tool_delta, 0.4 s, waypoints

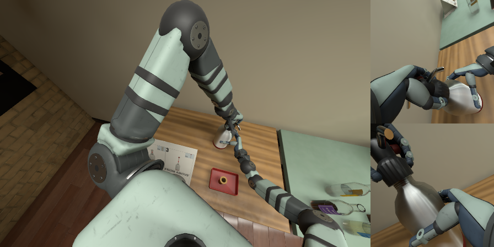R 238 650 331, -75 17 64, 65 0 76, 81, tips 13 -19 99, 18 95 101, 3 95 102, -10 96 99. L 236 536 329, 0 100 0, -89 0 -45, 47, tips 13 -7 105, 19 -65 105, 2 -68 105, -11 -64 102. Base. Head 40 58. Camera 774, 0 85 53, 100 0 0

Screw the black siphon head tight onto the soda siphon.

R501500499500500500500t500503500i500492504m500496502r500491503 L496499483513500500516t500507500i499489500m500490500r500488500 B500499500 E499500
